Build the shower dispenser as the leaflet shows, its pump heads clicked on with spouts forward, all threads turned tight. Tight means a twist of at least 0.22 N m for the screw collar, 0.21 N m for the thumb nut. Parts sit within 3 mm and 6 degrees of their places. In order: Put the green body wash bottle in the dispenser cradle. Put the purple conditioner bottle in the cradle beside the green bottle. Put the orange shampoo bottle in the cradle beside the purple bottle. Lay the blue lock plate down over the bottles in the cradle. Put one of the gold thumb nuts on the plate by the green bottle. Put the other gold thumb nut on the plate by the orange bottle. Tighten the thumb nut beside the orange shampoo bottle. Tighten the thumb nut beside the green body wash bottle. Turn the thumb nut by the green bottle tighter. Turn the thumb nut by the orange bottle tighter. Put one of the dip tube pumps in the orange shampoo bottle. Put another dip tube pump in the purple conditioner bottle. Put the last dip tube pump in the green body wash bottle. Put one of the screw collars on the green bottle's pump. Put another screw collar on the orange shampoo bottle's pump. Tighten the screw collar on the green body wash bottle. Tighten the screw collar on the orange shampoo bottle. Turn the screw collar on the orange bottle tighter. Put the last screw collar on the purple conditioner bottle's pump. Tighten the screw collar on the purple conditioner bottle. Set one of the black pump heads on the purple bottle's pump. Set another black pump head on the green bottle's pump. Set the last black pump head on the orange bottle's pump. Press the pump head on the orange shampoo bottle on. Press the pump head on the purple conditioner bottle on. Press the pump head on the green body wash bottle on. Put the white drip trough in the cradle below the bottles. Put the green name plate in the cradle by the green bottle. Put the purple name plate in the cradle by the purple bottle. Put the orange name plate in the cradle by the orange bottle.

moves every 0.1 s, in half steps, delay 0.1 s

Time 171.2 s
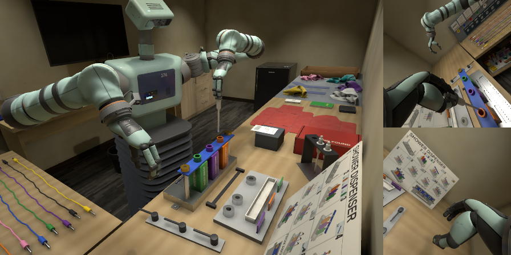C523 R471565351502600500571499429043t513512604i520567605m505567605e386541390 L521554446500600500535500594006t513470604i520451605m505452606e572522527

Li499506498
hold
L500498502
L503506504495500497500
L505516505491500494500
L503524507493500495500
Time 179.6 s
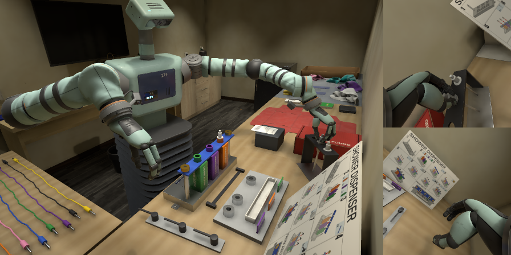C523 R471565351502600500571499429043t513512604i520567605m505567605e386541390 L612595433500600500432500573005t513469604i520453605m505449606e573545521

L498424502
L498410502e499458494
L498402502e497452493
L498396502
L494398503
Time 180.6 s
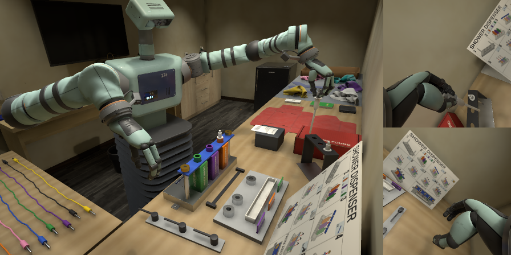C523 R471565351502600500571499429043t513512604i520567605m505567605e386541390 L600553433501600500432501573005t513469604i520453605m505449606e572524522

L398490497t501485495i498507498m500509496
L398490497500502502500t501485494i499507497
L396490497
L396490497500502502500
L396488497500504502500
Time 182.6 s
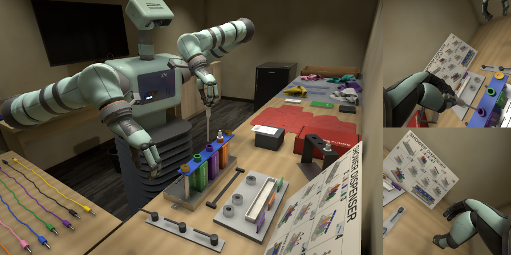C523 R471565351502600500571499429043t513512604i520567605m505567605e386541390 L510555429501600500436500577005t513469604i520453605m506450605e551502496

hold
L499508504499500496500
L501520506497500494500
L501526506497500496500
L501532504500500498500
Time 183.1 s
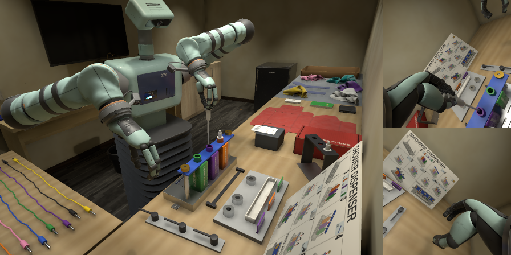C523 R471565351502600500571499429043t513512604i520567605m505567605e386541390 L509558430503600498436503577005t513469604i520453605m506450605e551502495

L499540504
L501548504
L500556502
L500560502
L499558504
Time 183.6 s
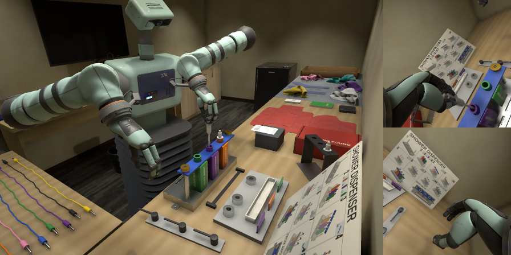C523 R471565351502600500571499429043t513512604i520567605m505567605e386541390 L509572430503600499436503577005t513469604i520453605m506450605e552509492

L499552504
L501538504
L501524504
L501522504e505528495
L500524502
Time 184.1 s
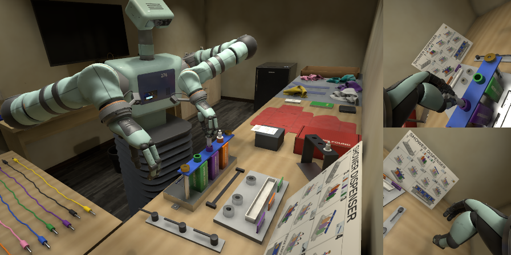C523 R471565351502600500571499429043t513512604i520567605m505567605e386541390 L509584430503600499436503577005t513469604i520453605m506450605e552517488

L500528502
L501528504
L501522504
L498518502
hold
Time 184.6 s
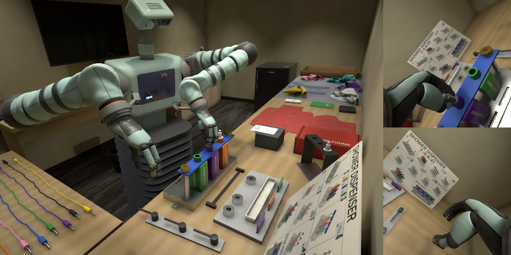C523 R471565351502600500571499429043t513512604i520567605m505567605e386541390 L509592430503600499436503577005t513469604i520453605m506450605e553523487

L501500504
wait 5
L501498504
hold
hold
hold
L500498502t500492498i499503499m499505498
Lt500499500i500501500m500501500
Lt500501500i500499500m500499500
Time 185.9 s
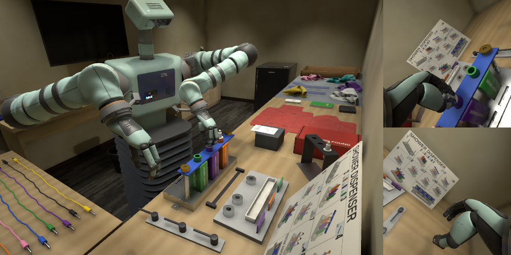C523 R471565351502600500571499429043t513512604i520567605m505567605e386541390 L510592430503600499436503577005t513470604i520453605m505450605e553524486

Lt500501500i500498500m501498500
Lt500502500i500497500m500498500
Lt500502500i500497500m500497500
Lt500509500i500490500m500491500
Lt500514500i500486500m500487500
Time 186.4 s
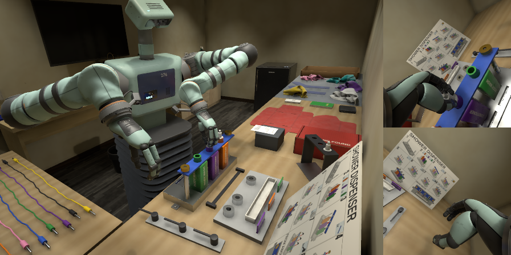C523 R471565351502600500571499429043t513512604i520567605m505567605e386541390 L510593430503600499436503577012t513473605i520450605m506446606e553525486

Li500487500m500490500
Lm500495500
hold
hold
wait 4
L501486504
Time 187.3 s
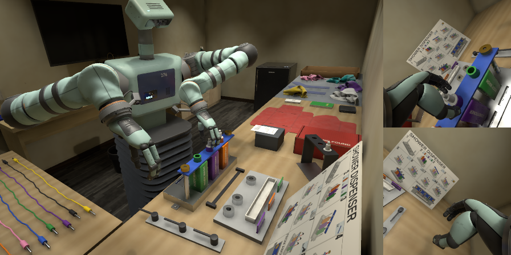C523 R471565351502600500571499429043t513512604i520567605m505567605e386541390 L510593430503600499436503577038t513486605i520435605m506435606e553525486

L501464504
L513446502
L535436500
L561446499
L587470496500498500500
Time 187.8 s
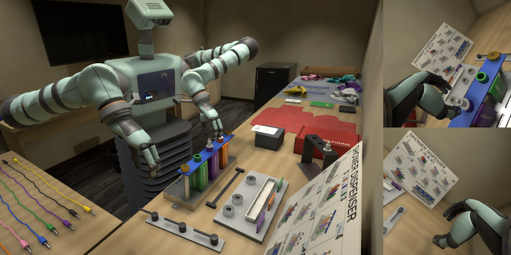C523 R471565350502600500571499429043t513512604i520567605m505567605e386541390 L513582429503600499436503577038t513486605i520435605m506435606e555518491

L601488495
L605492495500498502500
L605494497
L603494497500498500500
L601492495
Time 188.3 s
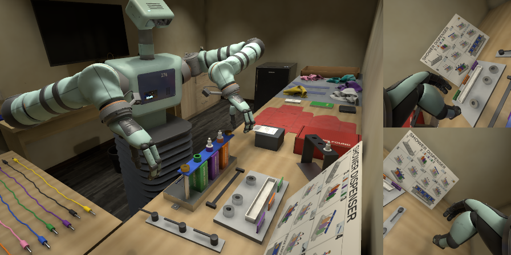C523 R471565351502600500571499429043t513512604i520567605m505567605e386541390 L543578427502600500435501576038t513486605i520435605m506435606e567523509

L603492495500498500500
L603492495
L603492495498498500500
L603492495
L603492497500498500500
